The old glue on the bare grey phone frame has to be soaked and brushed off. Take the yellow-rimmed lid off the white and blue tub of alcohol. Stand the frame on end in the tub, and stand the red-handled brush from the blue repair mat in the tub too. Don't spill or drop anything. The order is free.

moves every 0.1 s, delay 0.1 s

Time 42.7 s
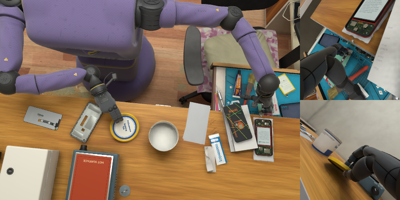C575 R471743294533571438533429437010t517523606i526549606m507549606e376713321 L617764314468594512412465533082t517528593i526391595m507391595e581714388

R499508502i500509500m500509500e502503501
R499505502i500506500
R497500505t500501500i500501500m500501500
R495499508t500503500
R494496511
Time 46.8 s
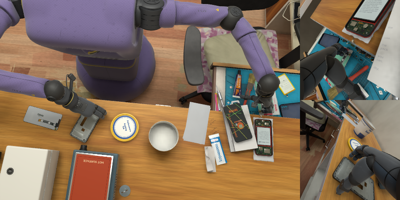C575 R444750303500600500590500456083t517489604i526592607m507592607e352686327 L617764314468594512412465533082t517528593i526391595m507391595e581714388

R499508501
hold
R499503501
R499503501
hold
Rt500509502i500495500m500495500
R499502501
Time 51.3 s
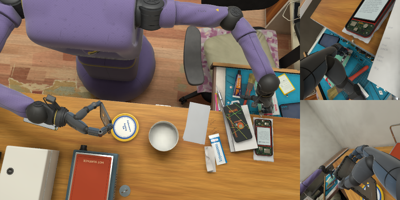C575 R469696287589517542543494410071t516498606i526585607m507585607e354699324 L617764314468594512412465533082t517528593i526391595m507391595e581714388

R537482490505513486500
R537486489505513486500
R537492489506513487500
R537496489506512487500
R535499490505512487500
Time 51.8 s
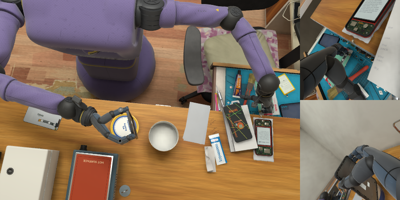C575 R489690279597490520520496402071t516498606i526585607m507585607e375695322 L617764314468594512412465533082t517528593i526391595m507391595e581714388

R531500491504511488500
R526499493503509491500
R519499495503507493500
R510499498502504496500
R502499500501502498500
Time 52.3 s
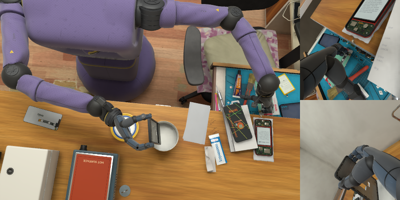C575 R502690275597475505505500400071t516498606i526585607m507585607e391699323 L617764314468594512412465533082t517528593i526391595m507391595e581714388

R499498501
hold
hold
hold
R500507501500500501500
R502517500500500502500
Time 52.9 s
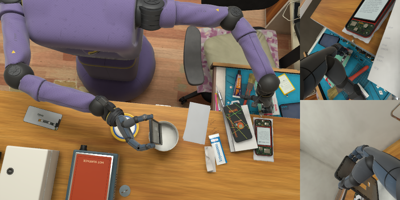C575 R502690275596474504505500400071t516498606i526585607m507585607e392700323 L617764314468594512412465533082t517528593i526391595m507391595e581714388

R504525500500500503500e506526500
R504529499499500503500
R502533500499500503500
R501533501
R501531502500500501500
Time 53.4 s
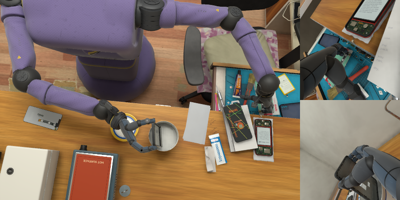C575 R504706274598479505505500400071t516498606i526585607m507585607e394714323 L617764314468594512412465533082t517528593i526391595m507391595e581714388

R500528502500500501500
R500522502500500501500
R499516501
R499507501
hold
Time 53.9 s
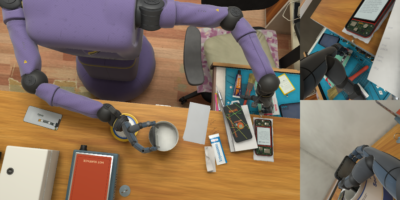C575 R505719274598481505505500400071t516498606i526585607m507585607e395723325 L617764314468594512412465533082t517528593i526391595m507391595e581714388

R499498502
hold
hold
R499499502
R499501502
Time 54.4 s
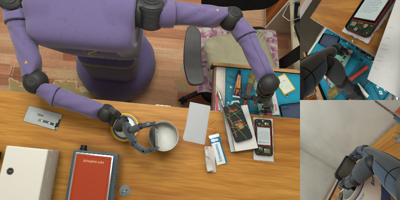C575 R505720274598481505505500400071t516498606i526585607m507585607e395723325 L617764314468594512412465533082t517528593i526391595m507391595e581714388

R499502502
R499501502
R499501501
R498502501
R499498502
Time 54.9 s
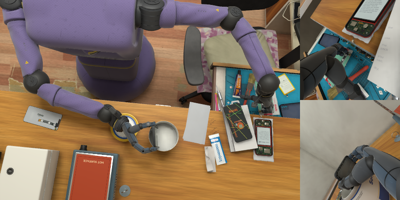C575 R505721274598480505505500400071t516498606i526585607m507585607e395725326 L617764314468594512412465533082t517528593i526391595m507391595e581714388

hold
hold
hold
hold
hold
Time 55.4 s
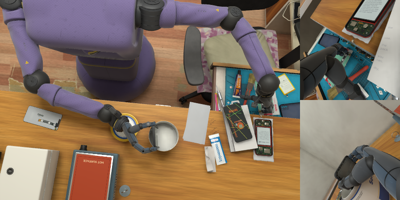C575 R505721274598480505505500400071t516498606i526585607m507585607e395725325 L617764314468594512412465533082t517528593i526391595m507391595e581714388

Rt501515501i500488501
R498498501t500506501i500495501m500497501
Rt500499500i500501500m500501500
Rt500498500i500503500m500503500
Rt500496500i500505500m500505500
Rt501493499i500506500m500506500
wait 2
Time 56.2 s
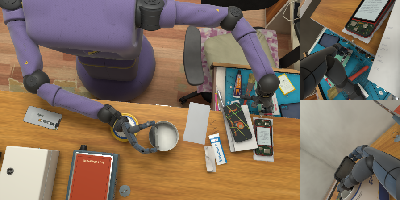C575 R505721274598481505505500400083t517491605i526591607m507591607e395725325 L617764314468594512412465533082t517528593i526391595m507391595e581714388

hold
hold
hold
hold
hold
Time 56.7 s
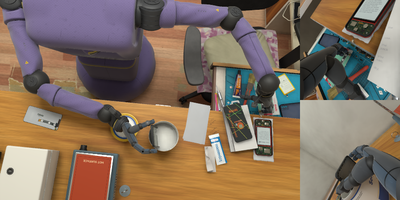C575 R505721274598481505505500400083t517489604i526592607m507592607e395725325 L617764314468594512412465533082t517528593i526391595m507391595e581714388

hold
R499497502
hold
hold
R491498502
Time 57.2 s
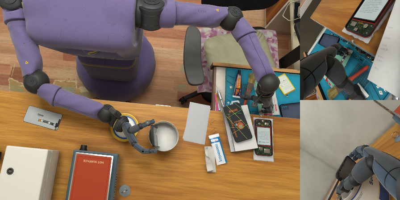C575 R505721274598481505505500400083t517489604i526592607m507592607e395724325 L617764314468594512412465533082t517528593i526391595m507391595e581714388

R482497501
R471492499
R465486500
R464479500
R466473500
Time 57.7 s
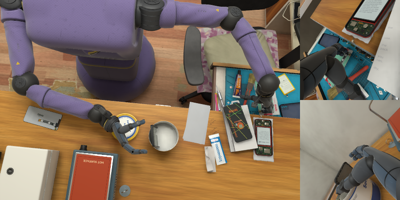C575 R492718273598481504505500400083t517489604i526592607m507592607e380720322 L617764314468594512412465533082t517528593i526391595m507391595e581714388

R472472500
R478476500e480480498
R487485501
hold
hold
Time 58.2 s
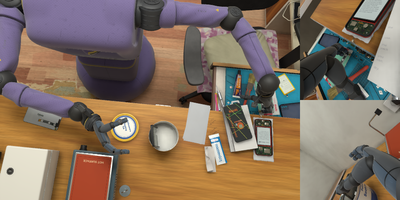C575 R481707273598481505505500400083t517489604i526592607m507592607e370712321 L617764314468594512412465533082t517528593i526391595m507391595e581714388

Lt496499501i500504505m500504505
Lt486491505i500512508m500512508
Lt487483508i500520507m500520507
Lt492478509i500523506m500523506
Lt498480506i500518505m500518505
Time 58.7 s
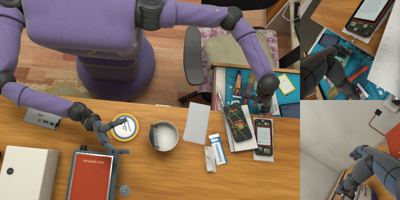C575 R481707273598481505505500400083t517489604i526592607m507592607e370712321 L617764314468594512412465533082t504513601i526410604m507410604e581714388

Lt501485504i500522501m500522501
Lt501490501i500521499m500521499
Lt501493500i500521498m500521498
Lt501493500i500517498m500517498
Lt501495500i500516498m500516498
